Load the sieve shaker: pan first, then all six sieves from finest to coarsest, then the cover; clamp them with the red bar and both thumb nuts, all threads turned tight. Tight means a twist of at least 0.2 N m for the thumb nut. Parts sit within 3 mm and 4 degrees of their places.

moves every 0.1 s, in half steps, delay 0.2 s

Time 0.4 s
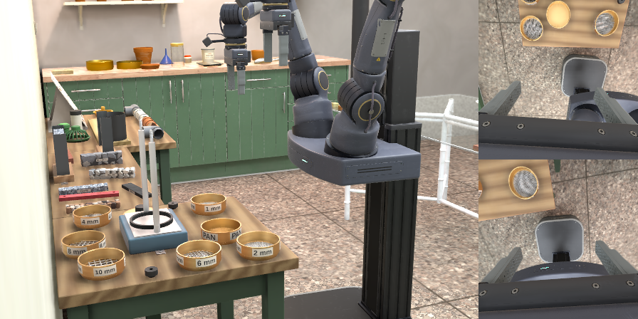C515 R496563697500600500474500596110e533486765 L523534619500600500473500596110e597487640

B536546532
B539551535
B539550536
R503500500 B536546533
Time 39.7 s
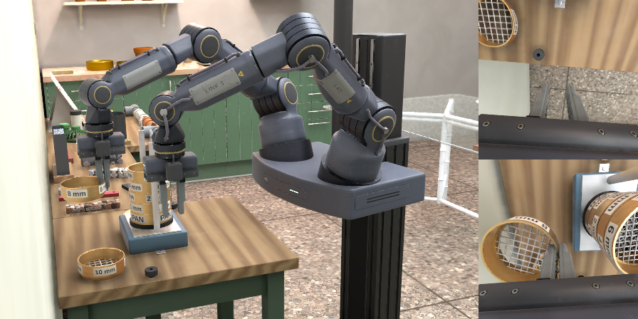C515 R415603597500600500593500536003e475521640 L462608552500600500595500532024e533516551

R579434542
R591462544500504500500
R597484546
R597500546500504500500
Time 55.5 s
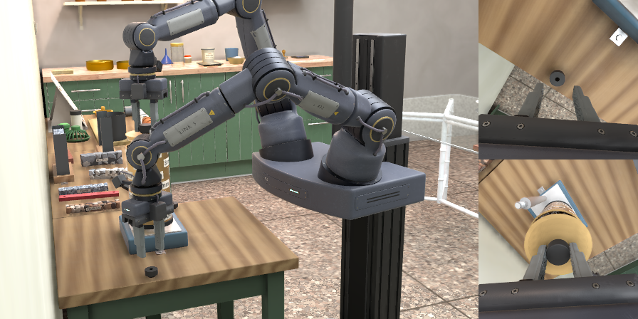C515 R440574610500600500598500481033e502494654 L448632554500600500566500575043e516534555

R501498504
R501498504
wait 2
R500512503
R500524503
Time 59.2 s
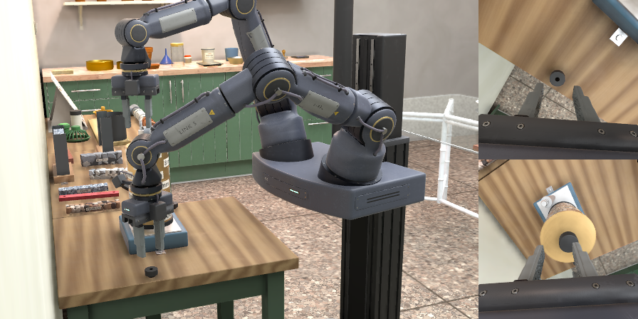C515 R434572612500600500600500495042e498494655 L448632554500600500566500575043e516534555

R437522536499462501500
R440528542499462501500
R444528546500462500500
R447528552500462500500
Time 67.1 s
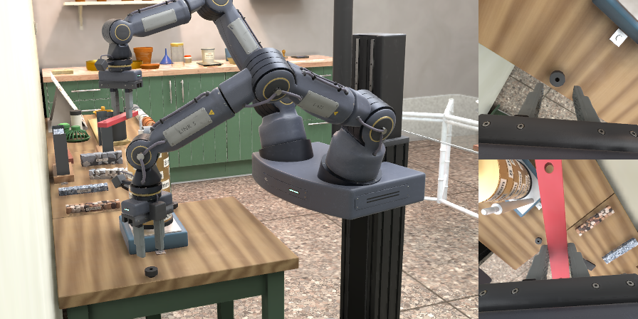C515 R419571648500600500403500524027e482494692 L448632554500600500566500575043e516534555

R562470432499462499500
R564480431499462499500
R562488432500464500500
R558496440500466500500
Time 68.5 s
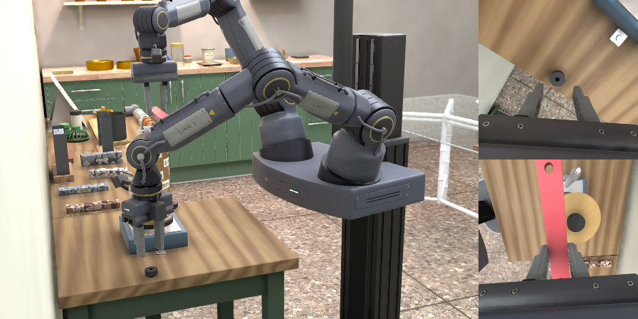C515 R446565619500600500405500467027e487492685 L448632554500600500566500575043e516534555

hold
hold
hold
R489498495
R473500491
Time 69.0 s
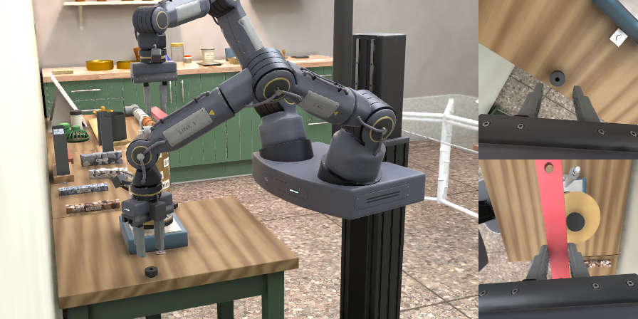C515 R446565619500600500405500468027e487492685 L448632554500600500566500575043e516534555

R466504489
R467508491
R480510495
R494510497
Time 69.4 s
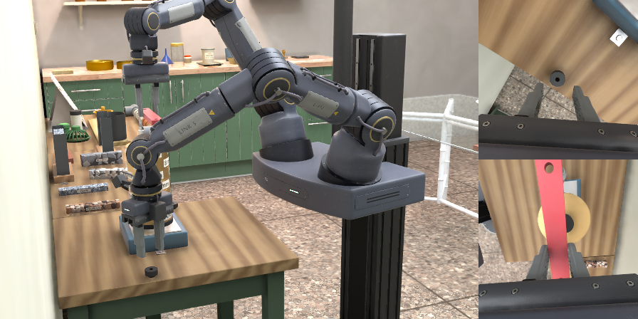C515 R440565617501600500405501468027e484493682 L448632554500600500566500575043e516534555

R500510500
R501510501
R501510501
R503510500
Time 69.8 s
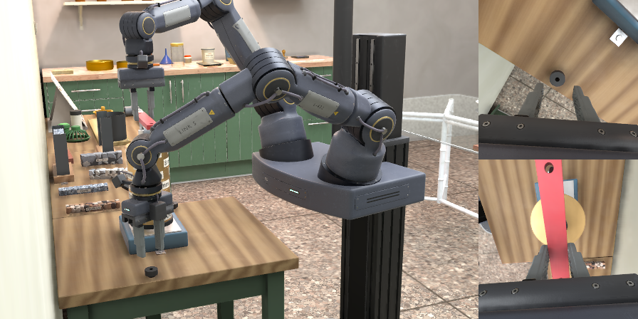C515 R438568617500600500405500468027e482495680 L448632554500600500566500575043e516534555

hold
hold
hold
R501508501 L500516500
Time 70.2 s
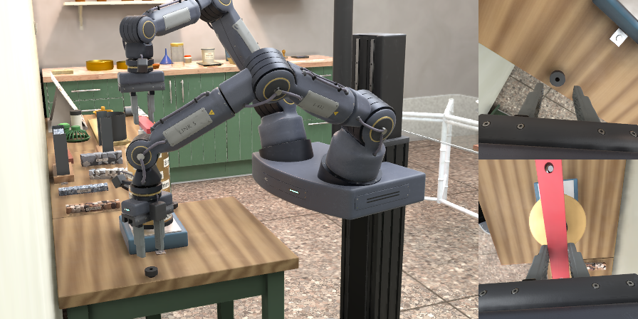C515 R438570616500600500405500468027e482495680 L448632554500600500566500575043e516534555

R501518501 L499536499
R501520501 L501548499
R501512501 L501548499
R500504500 L503540500
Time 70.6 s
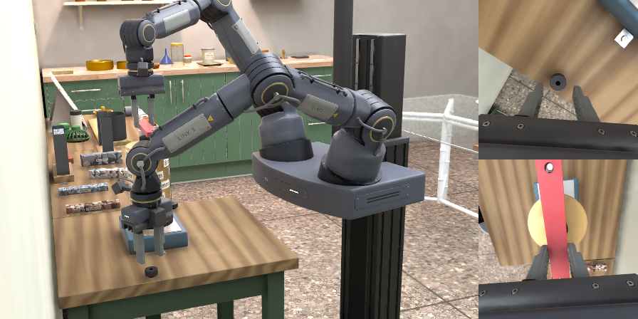C515 R438573616500600500405500468027e481495679 L447637553500600500566500575043e515536555

R500500500 L501530501
R503500500501500501500 L501514501
R507498498
R506498503
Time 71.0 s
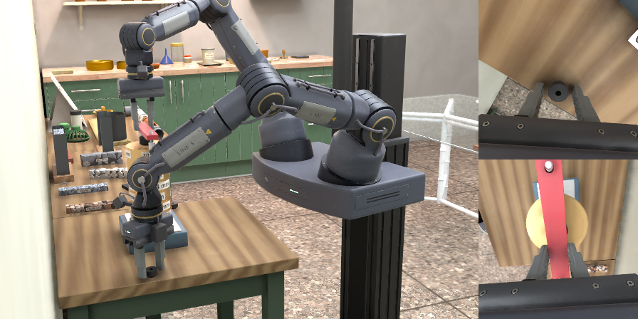C515 R437574616501600500405501468027e481496679 L447645553500600500566500575043e512542555

R504498507 L501498501
R503506506
R501514501
R503512500
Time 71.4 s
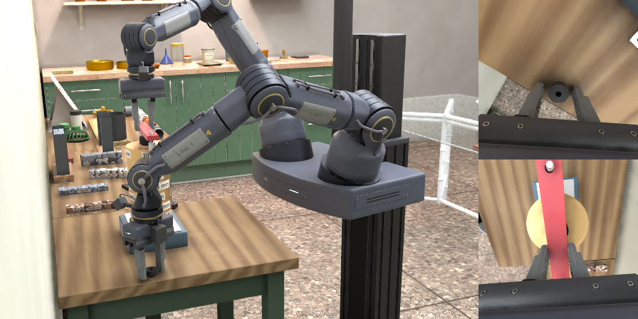C515 R438574617500600500405500468027e481496679 L447645553500600500566500575043e512542555

R503504500
hold
hold
R503502500500500500514 L501498501500500500476
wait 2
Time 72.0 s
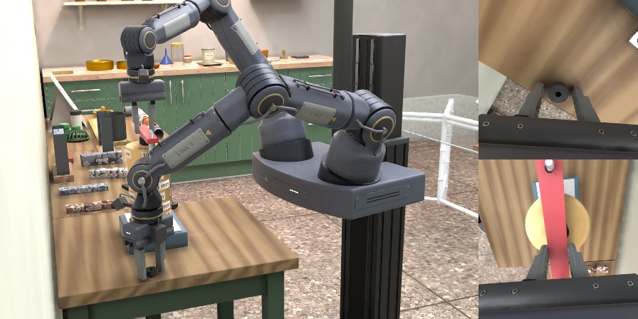C515 R438576617500600500405500468027e481496679 L447645553500600500566500575043e512542555

hold
hold
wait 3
R501478501 L501480499
R503458503500498500503 L501460501500496500500
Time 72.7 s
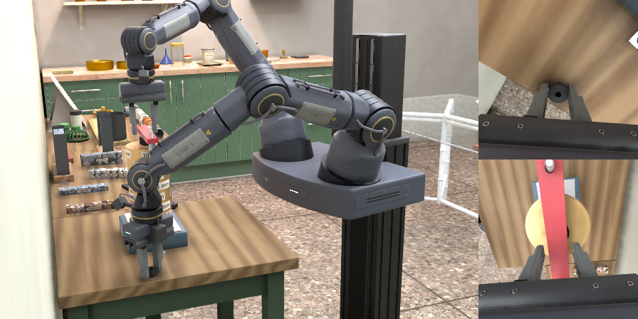C515 R438577616500600500405500468041e481496679 L447645553500600500566500575028e512542555

R519450510500496500500 L500436506500484500500
R537460522500492500500 L499426510500472500500
R557486544500486500500 L497418514500466500500
R570518562500482500503 L496414521500464500500
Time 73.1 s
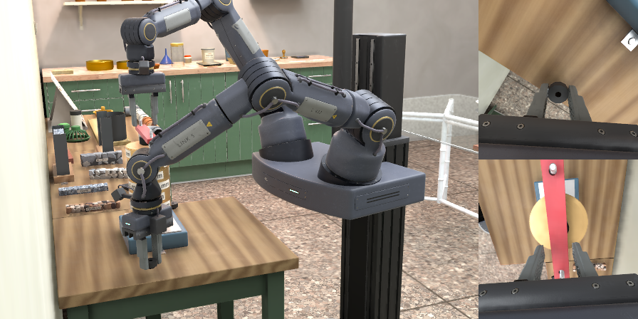C515 R439570617500600500406500467041e483495681 L447638554500600500562500579028e514537556

R557548577500480500500 L495414528500462500500
R531566583500478500500 L495416531500462500500
R503576583500476500500 L494416533500462500500
R486580581500474500500 L495414534500464500500
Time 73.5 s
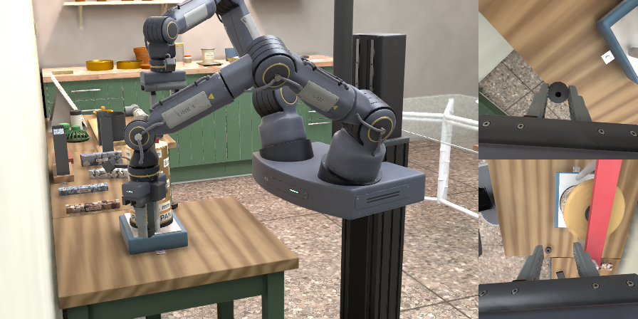C515 R451573629500600500410500456044e491490693 L446620558500600500539500592028e516526560

R477584575500472500500 L498412534500462500500
R474588570500472500500 L501408534500462500500
R481592563500472500500 L505408535500464500500
R491596558500470500500 L506406534500464500500
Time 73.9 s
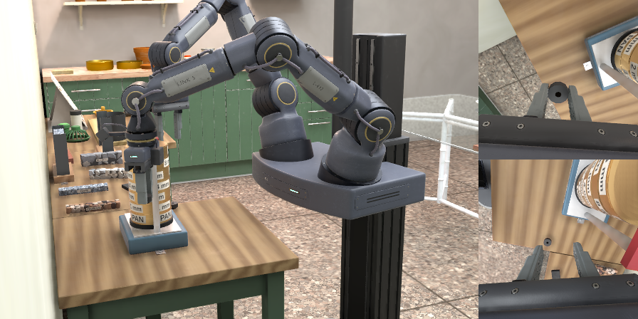C515 R449590646500600500420500439044e491490699 L445602565500600500512500599028e519517567

R501598554501468501500e456522488 L508402532500462500500
R508598549501468501500e453528485 L509400534501464499500
R509596545500468500500e447534488 L511400541500464500500
R506588542500470500500 L511406549500466500500
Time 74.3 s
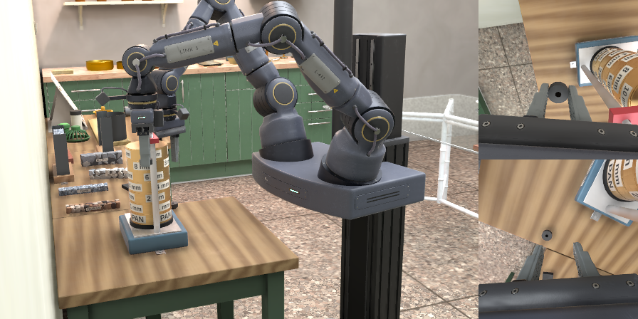C515 R446610658500600500436500424044e483495698 L445582572500600499485500599028e523509573

R503568534499476501500 L507420562500470500500
R500546523500484500500 L501442571500474500500
R499520510 L500468561500482500500
R500504503501498501500 L498484542500488500500
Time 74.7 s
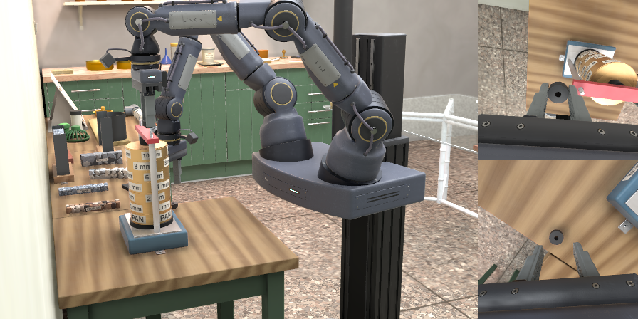C515 R447629667500600500454500411044e472502696 L447563582500600500461500592028e526504580

L502492521
hold
hold
hold
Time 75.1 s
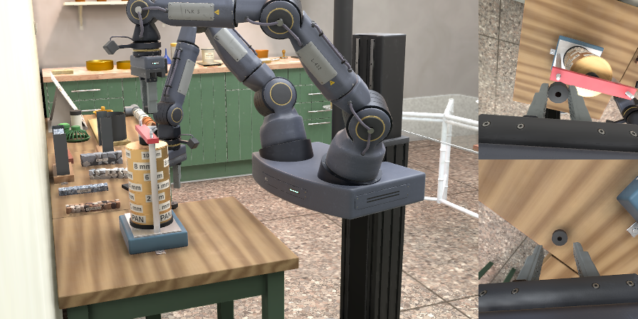C515 R447632669500600500457500410044e470504696 L446558592500600499452501588028e524503586

hold
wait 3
R503516497 L504518499500492500500
R501536496 L503536497500484500500
R501546496 L501544499501480501500
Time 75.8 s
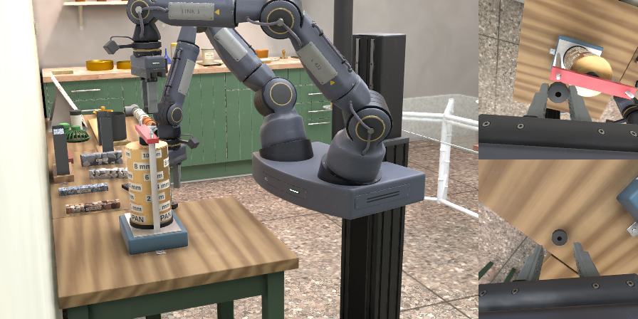C515 R447632669500600500456500410044e470504696 L446558592500600499452501588028e524503586

R503548497 L501540499501478501500
R503540500 L504526499500474500500
R503530500 L504514499500470500500e496504496
R501514499 L503508500500470500500
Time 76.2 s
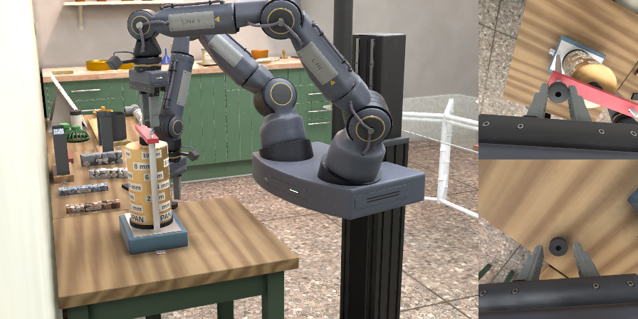C515 R447642668500600500456501410044e464509691 L446567592500600500439500579028e524503585

L503510500500470500500
L503508500500474500500
R501498501 L503506500500480500500
L503510500
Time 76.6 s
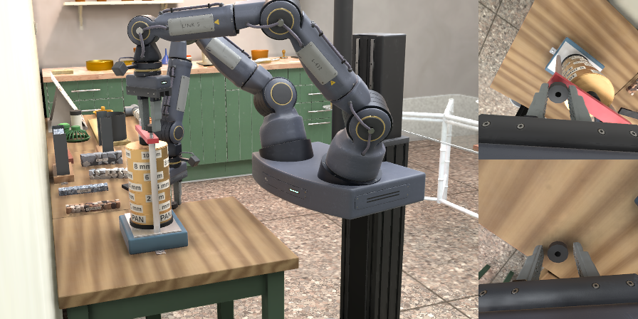C515 R447645668500600500456500410044e462512688 L446570592500600500423500564028e524503585

L503514500500496500500
hold
hold
hold
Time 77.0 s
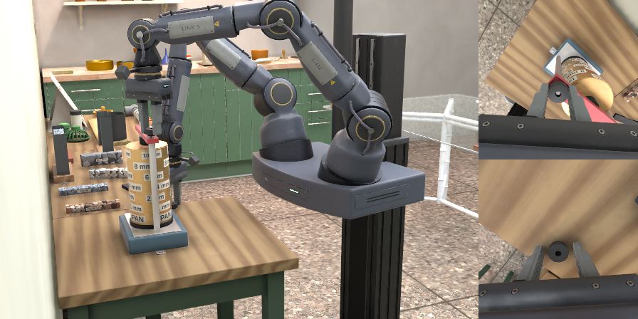C515 R447645668500600500456500410044e462512688 L446572592500600500418500558028e524504586

R503498500500500500475
hold
hold
hold
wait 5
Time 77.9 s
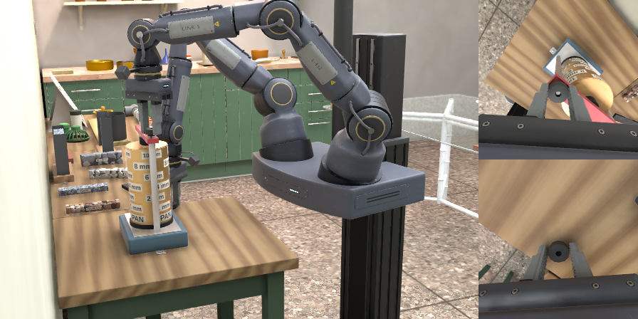C515 R447645668500600500456500410030e462512689 L446572592500600500418500558028e524504586

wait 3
R501480499
R501456499
R500428494500496500500
R496408487500494500500
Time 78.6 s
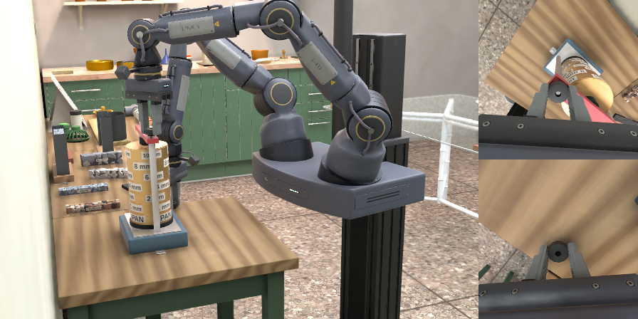C515 R447644668500600500456500410029e462511689 L446572592500600500418500558028e524504586

R492396476500492500500
R488396469500492500500
R485398463500492500500
R485398461500492500500
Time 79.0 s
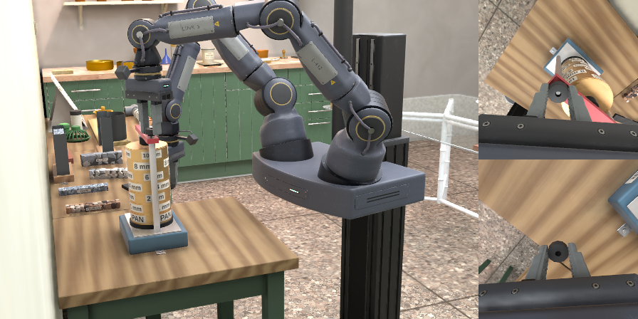C515 R446626665500600500460500408029e473501698 L446572592500600500418500558028e524504586

R487398462500492500500
R485396463500492500500
R485396466500492500500
R485394466500492500500
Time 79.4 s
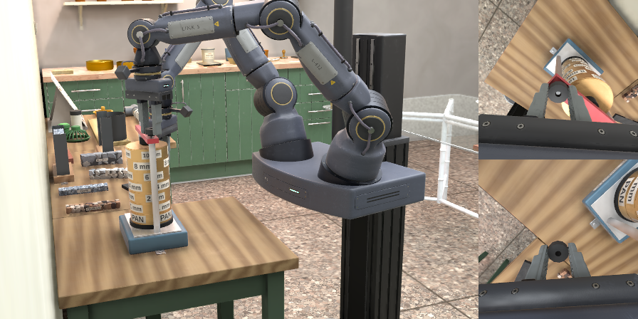C515 R442604658500600500465500406029e483495701 L446572592500600500418501558028e524504586

R485396463500492500500
R487396459500492500500
R485400452500492500500
R485410447500492500500
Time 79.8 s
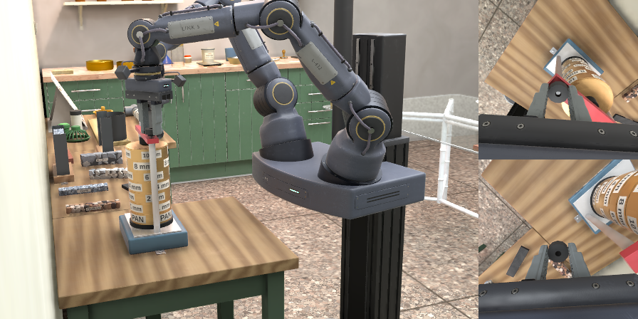C515 R439583651500600500471500404029e489492702 L446572592500600499418501558028e523504586

R485424432500492500500
R487442427500494500500
R490464438500496500500
R494482455500496500500
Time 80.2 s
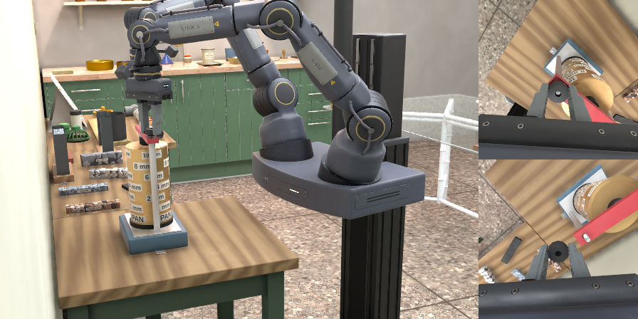C515 R435563639500600500477500403029e486492697 L446572592500600499418501558028e524504586

R498494476
R501498493
hold
hold
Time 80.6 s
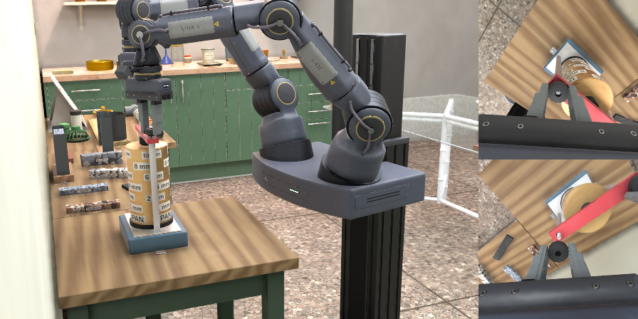C515 R433558629500600500479500402029e482495690 L446572592500600500418501558028e524504586

R503516500500494500500
R503534500500486500500
R501542501500480500500
R501538501500476500500
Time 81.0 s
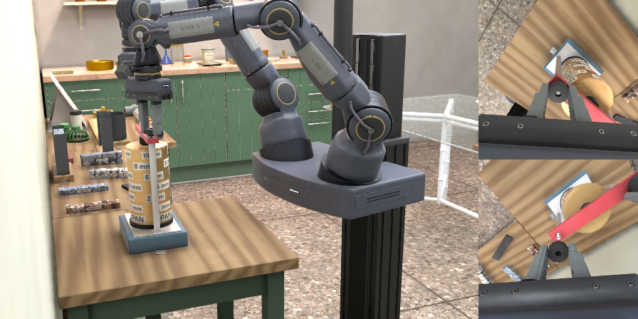C515 R433559629500600500481500402029e482495691 L446572592500600499418501558028e524504586

R503528500500472500500
R503516497499470501500
R503510500499470501500
R503508500500470500500
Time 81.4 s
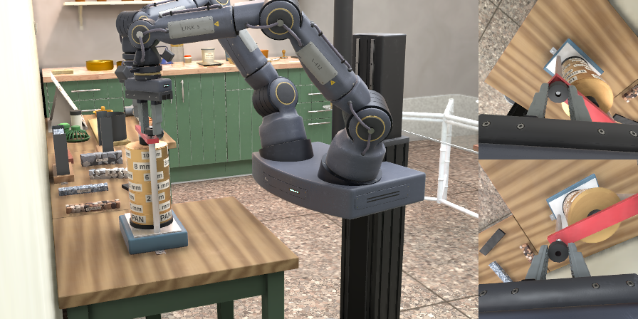C515 R433568629501600500498500400029e480496691 L446572592500600500418501558028e524504586

R503508500501474501500
R501510501501480501500
R501510501500488500500
R501512501
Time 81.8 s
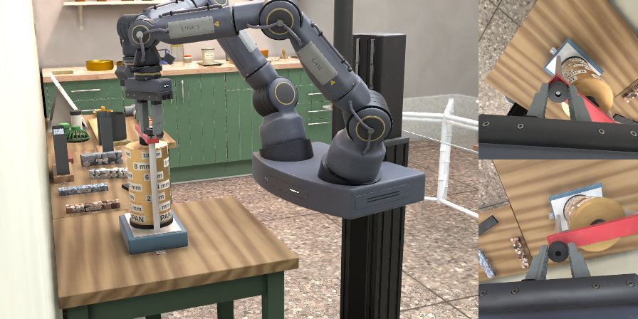C515 R433570629500600500519500402029e479497691 L446572592500600500418501558028e524504586

R501510501
hold
hold
R501502501501546501500 L504504499500546500500
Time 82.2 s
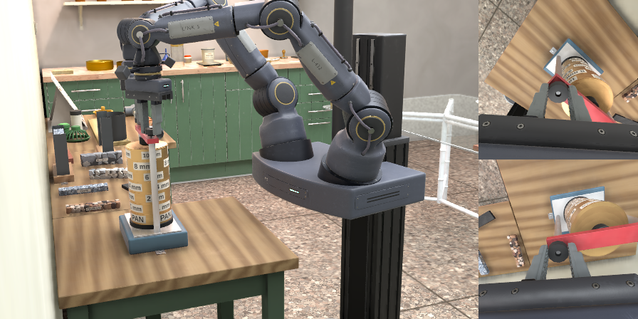C515 R433572629500600499524499403029e478497692 L446572592500600500418501558028e524504586

R501502501501592501500 L503504500500592500500
R501502501500614500500 L503504500500614500500
R501502501500616500500 L503504500501618499500
R501502501501614499500 L503504500501614499500
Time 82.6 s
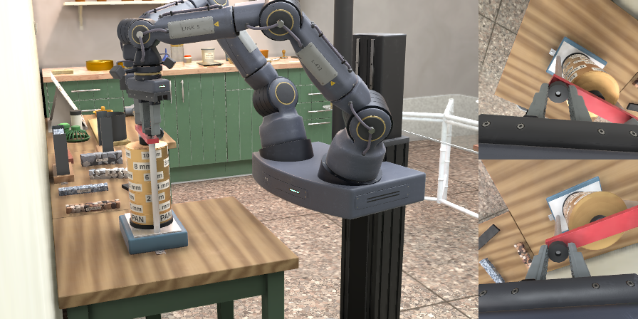C515 R433572629500600499494499400029e479496691 L446572592500600499440501580028e524504584

R501502501501618499500 L504504501501616499500
R501502501500618500500 L504504501500618500500
R501502501500616500500 L504504501500616500500
R501502501501616499500 L504504501501616499500
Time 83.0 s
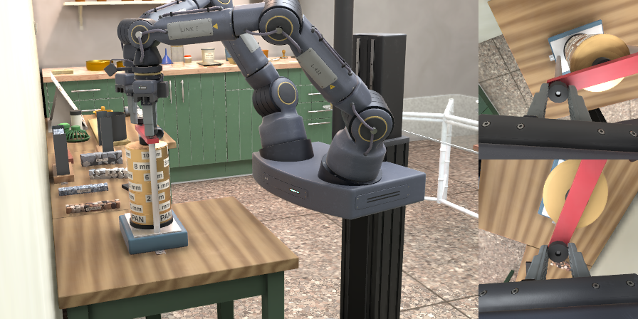C515 R433572629500600500422500437029e482495688 L446572592500600500518500598028e523506580

R501502501500618500500 L504504501501618499500
R501502501500616500500 L504504501500616500500
R501502501500618500500 L504504501499618499500
R501502501500616500500 L504504501499616499500
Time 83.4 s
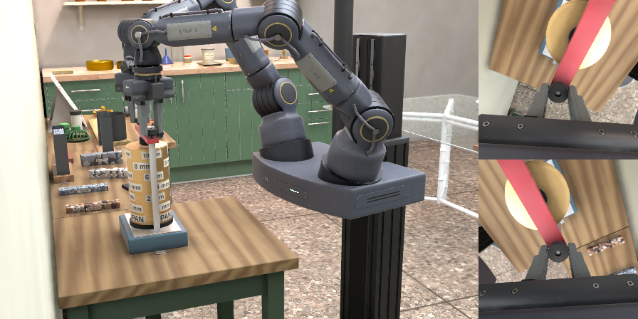C515 R433572629500600500401500514029e484493685 L446572592499600500585501553028e523508576

R501502501500616500500 L504504501501616499500e492522476
R501502501500616500500 L504504501500616497500
R501502501500618500500 L504504501499618499500
R501502501500616500500 L506504500500616500500
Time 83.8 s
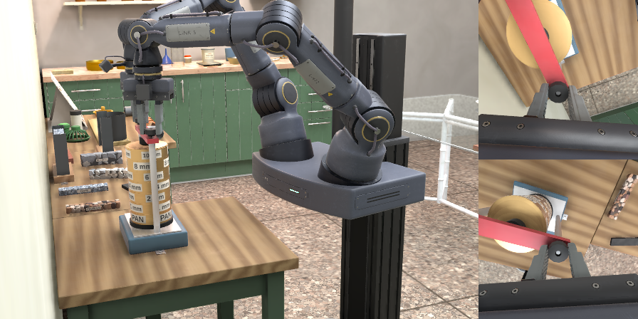C515 R433572629500600500444500583029e487492682 L446572592499600500596500474028e522511572

R501502501500608500510 L506504500499608499510
R501502501500570500507 L506504500499570499508
R500502503500530500500 L506502500500530497500
R501500501
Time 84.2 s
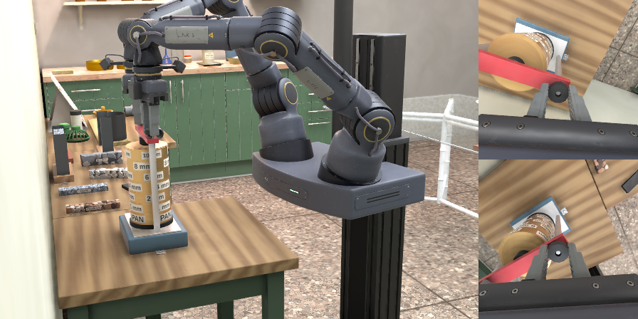C515 R433572629500600500521500598029e490491679 L446572592499600500547500412028e521514568

L504502501
hold
hold
hold
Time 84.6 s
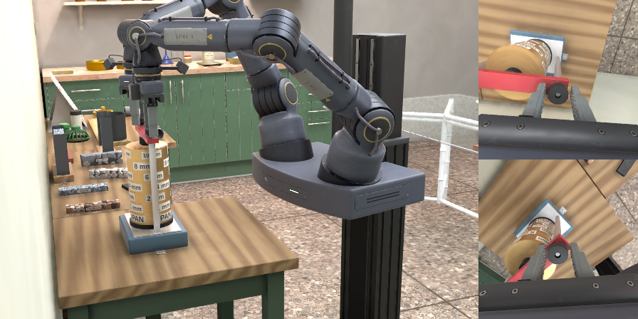C515 R433572629500600500534500594036e490491678 L446572592501600500535500406036e521514568

R503498500500458500500 L503498500500458503500
R503498500500416500500 L503498500500414503500
R501498501500392500500 L503496500500392500500
R501498501500388500500 L501498501500390500500e499494513
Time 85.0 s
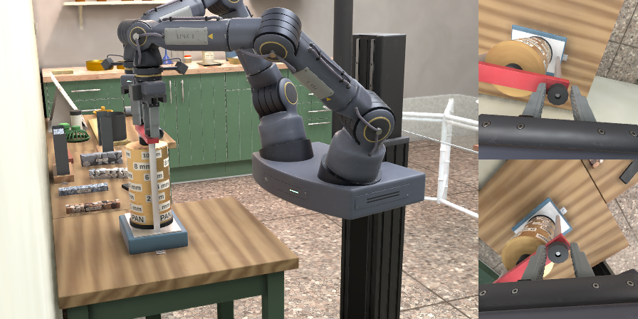C515 R433572629500600500515500599036e490491679 L446573592500600500553500415036e521514568

R503498500500388500500 L500498500500388500500
R503498500500386500500 L501498499500386500500
R503500500500386500500 L503498500500386500500
R501500501500388500500 L504498501500388500500
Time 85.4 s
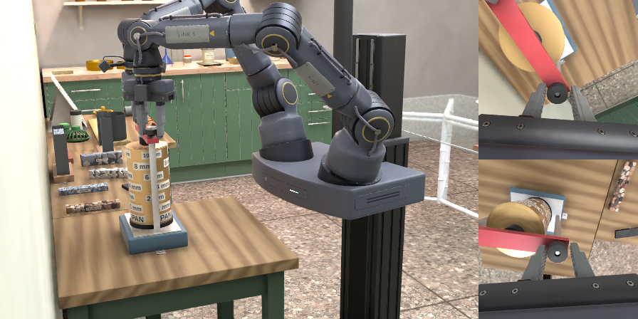C515 R433572629500600500438500578036e487492682 L446572592500600500598500481036e522511571

R503498500500388500500 L503498503500388500500
R503498500500386500500 L501498501500384500500
R503498500500386500500 L503498500500386500500
R503498500500384500500 L501498499500386500500
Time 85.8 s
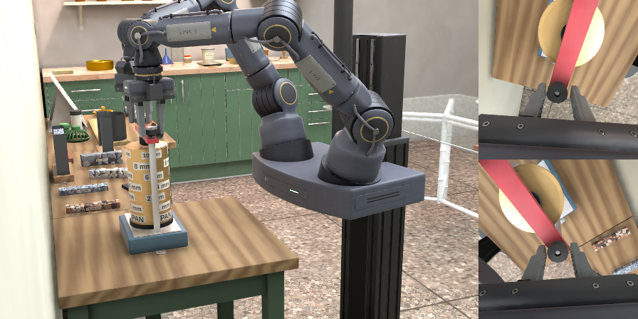C515 R433572629500600500400500508036e484493685 L446572592500600500581500559036e523508575

R503498500500388500500 L503498500500388500500
R503498500500386500500 L503498500499384501500
R503498500500386500500 L503498500500386500500
R503498500500386500500 L503498500500386500500
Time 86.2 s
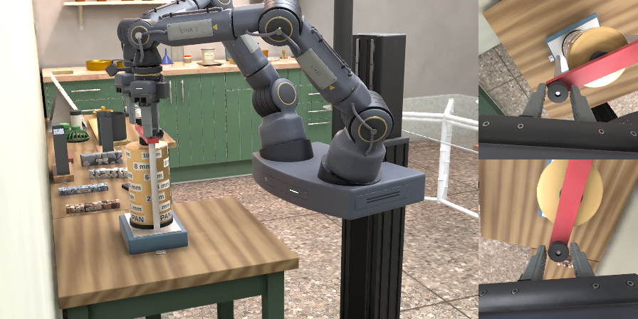C515 R433572629500600500427500432036e482495688 L446572592500600500511500599036e523506580

R500500500500390500500 L503500500500390500500e497496514
R501498499500400500500 L503500500500400500500
R503498500500436500500 L503498500500438500500
L503498500500476500500
